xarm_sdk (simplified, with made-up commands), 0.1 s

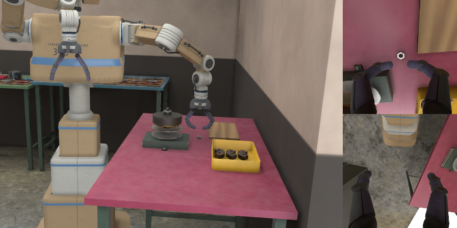R 284 8 280, 0 0 -100, 0 100 0, 126, tips 0 -74 146, 0 74 147. L 221 561 42, 0 -1 -100, 21 98 -1, 28, tips 0 23 130, 0 -22 130. Base. Camera 1871 270 513, -97 10 -23, 9 100 3
right.set_servo_cartesian([283.8, 8.1, 280.1, -179.9, -0.1, -180.0])
right.set_gripper_position(850)
right.move_thumb(0.0, -74.4, 146.1)
right.move_index(0.0, 73.6, 146.7)
left.set_servo_cartesian([220.5, 561.2, 42.3, -179.5, 0.1, 167.7])
left.set_gripper_position(192)
left.move_thumb(0.0, 23.1, 130.1)
left.move_index(0.0, -21.9, 130.3)
base.move(0.0, 0.0, 0.0)

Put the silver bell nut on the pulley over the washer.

right.set_servo_cartesian([284.0, 7.5, 279.9, -179.9, -0.2, -180.0])
left.set_servo_cartesian([220.3, 562.5, 24.6, -180.1, -0.1, 168.2])
left.set_gripper_position(197)
left.move_thumb(0.0, 23.4, 130.4)
left.move_index(0.0, -22.9, 130.6)
base.move(-0.2, 0.2, 0.0)
